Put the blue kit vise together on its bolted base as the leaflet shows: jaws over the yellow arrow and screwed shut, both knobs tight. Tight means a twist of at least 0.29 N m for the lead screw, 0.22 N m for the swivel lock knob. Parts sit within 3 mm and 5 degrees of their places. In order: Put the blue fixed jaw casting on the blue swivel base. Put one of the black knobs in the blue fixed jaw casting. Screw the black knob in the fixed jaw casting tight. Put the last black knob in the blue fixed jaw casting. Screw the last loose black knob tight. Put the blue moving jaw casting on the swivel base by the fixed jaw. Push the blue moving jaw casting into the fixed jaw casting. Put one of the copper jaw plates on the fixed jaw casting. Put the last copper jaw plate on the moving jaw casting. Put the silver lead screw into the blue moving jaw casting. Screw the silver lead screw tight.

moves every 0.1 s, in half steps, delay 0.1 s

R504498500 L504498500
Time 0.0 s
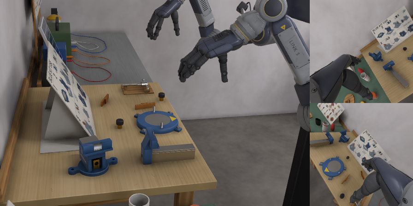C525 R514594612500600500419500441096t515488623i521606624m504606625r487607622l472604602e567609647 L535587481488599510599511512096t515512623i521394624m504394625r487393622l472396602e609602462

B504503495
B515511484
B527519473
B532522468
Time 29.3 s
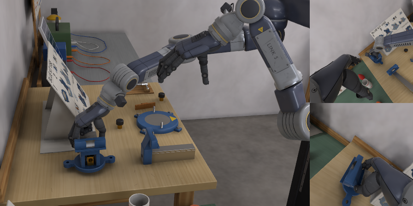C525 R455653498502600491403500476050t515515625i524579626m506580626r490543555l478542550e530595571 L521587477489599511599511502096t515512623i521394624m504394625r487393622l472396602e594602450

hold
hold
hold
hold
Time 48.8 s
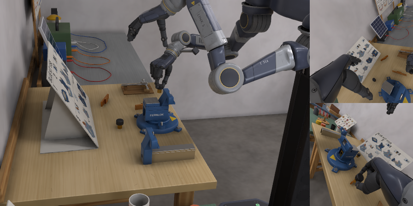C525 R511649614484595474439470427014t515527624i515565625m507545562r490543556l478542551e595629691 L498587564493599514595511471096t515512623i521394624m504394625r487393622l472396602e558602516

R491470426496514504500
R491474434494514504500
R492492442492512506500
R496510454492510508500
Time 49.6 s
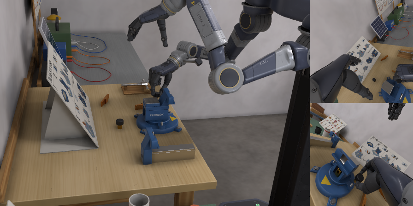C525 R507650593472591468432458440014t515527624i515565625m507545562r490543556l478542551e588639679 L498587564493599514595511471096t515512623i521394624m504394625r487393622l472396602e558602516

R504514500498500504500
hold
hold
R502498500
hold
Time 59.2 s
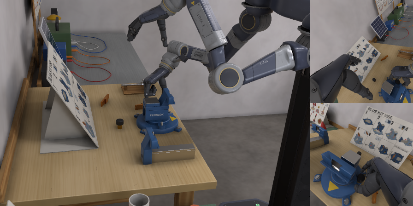C525 R507657590506594468408492461027t515517624i515576626m507543574r490540566l479539559e577640671 L498587565493599514595511471096t515512623i521394624m504394625r487393622l472396602e558602516

R522498516
R512498528
R504500530
R500500536
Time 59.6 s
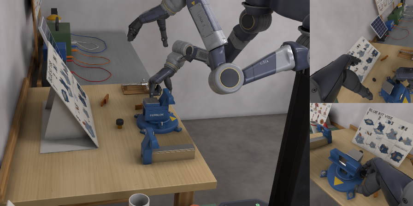C525 R511657592506594467409492460030t515517624i516581626m507543574r490540566l479539559e582642671 L498587564493599514595511471096t515512623i521394624m504394625r487393622l472396602e558602516

R498500542i498492499
R486498534i498486498
R476498516i500483498
R474498480i501490499e460484500
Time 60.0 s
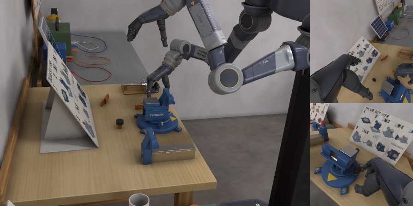C525 R508657599506594468408492461028t515517624i514576625m507543574r490540566l479539559e584641674 L498587565493599514595511471096t515512623i521394624m504394625r487393622l472396602e558602516

R480498450i501500501e452486488
R504498444i500504501e472498482
R530500458e500510484
R536498490
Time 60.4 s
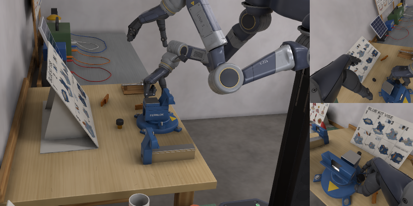C525 R507657589506595468408492461027t515517624i515574625m507543574r490540566l479539559e577639672 L498587564493599514595511471096t515512623i521394624m504394625r487393622l472396602e558602517

R526498520i500501500
R512500530
R502500532i500498500
R498500538
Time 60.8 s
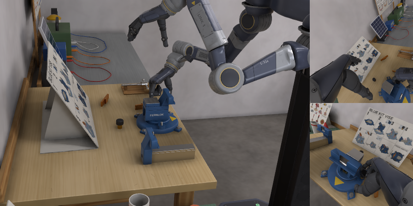C525 R512657592506594467409492460031t515517624i517583626m507543574r490540566l479539559e582642672 L498587564493599514595511471096t515512623i521394624m504394625r487393622l472396602e558602516

R496500544i498489499
R486498536i498483499
R478498518i499480499
R474498480i500488499
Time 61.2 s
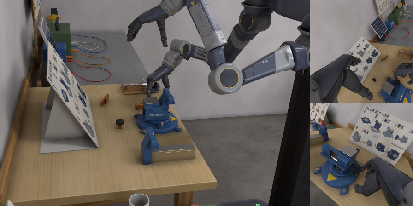C525 R508657599506594468408492461027t515517624i515576625m507543574r490540566l479539559e584641674 L498587565493599514595511471096t515512623i521394624m504394625r487393622l472396602e558602516

R480500448i500501500e452488488
R504500444i500505501
R530498458i500506501
R534496490
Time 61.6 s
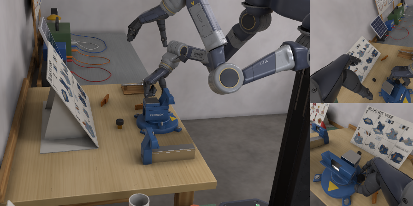C525 R507657589506595468408492461026t515517624i515574625m507543574r490540566l479539559e577639672 L497587564493599514595511471096t515512623i521394624m504394625r487393622l472396602e558602517

R526498520
R512500530
R502500530
R500500536i499495499
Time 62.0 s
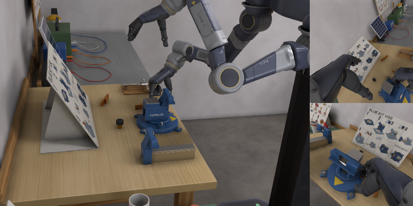C525 R511657592506594467409492460030t515517624i516582626m507543574r490540566l479539559e582642672 L498587564493599514595511471096t515512623i521394624m504394625r487393622l472396602e558602516

R498500542i498491499
R486498536i498485499
R476498518i500482499e478484512
R474498480i501488499e460484500
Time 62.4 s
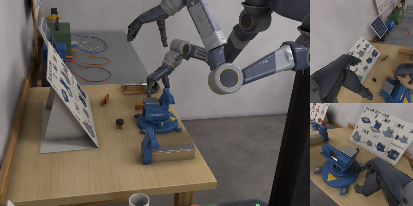C525 R508657599506594468408492461028t515517624i514576625m507543574r490540566l479539559e584641674 L498587565493599514595511471096t515512623i521394624m504394625r487393622l472396602e558602516

R480498448i501500500e452490484
R506500444i500505501e472500480
R530500458
R534498490
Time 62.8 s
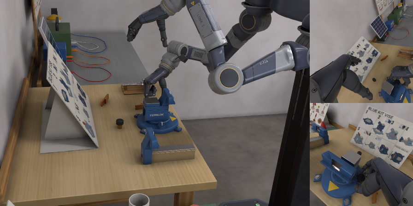C525 R507657589506595468408492460026t515517624i515574625m507543574r490540566l479539559e577639672 L497587564493599514595511471096t515512623i521394624m504394625r487393622l472396602e558602517

R526498520
R512498530
R502500530
R498500538i499494499
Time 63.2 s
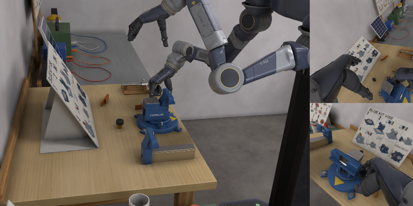C525 R511657591506594467409492460031t515517624i517583626m507543574r490540566l479539559e582641672 L498587564493599514595511471096t515512623i521394624m504394625r487393622l472396602e558602516

R498498544i498490499
R488498536i498484499
R476498518i499480499
R474498480i501487499
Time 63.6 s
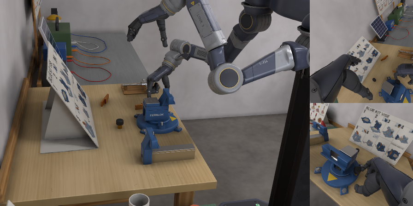C525 R509657599506594468408492461028t515517624i514577625m507543574r490540566l479539559e584641674 L498587565493599514595511471096t515512623i521394624m504394625r487393622l472396602e558602516

R480498448i501500500e452488488
R504500444i500505501e470496484
R530500458i500506501e498510484
R534498490e518512496
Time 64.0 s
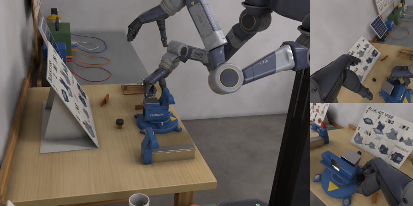C525 R507657589506595468408492460026t515517624i515574625m507543574r490540566l479539559e577639672 L497587564493599514595511471096t515512623i521394624m504394625r487393622l472396602e558602517

R526498520
R512498530
R502500530
R500500536i499495499
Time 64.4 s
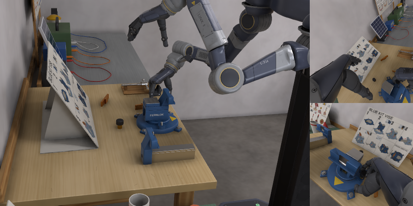C525 R511657592506594467409492460030t515517624i516581626m507543574r490540566l479539559e582641672 L498587564493599514595511471096t515512623i521394624m504394625r487393622l472396602e558602516

R498498540i498492499
R488498534i498486499
R476498516i499483499
R474498480i501488499
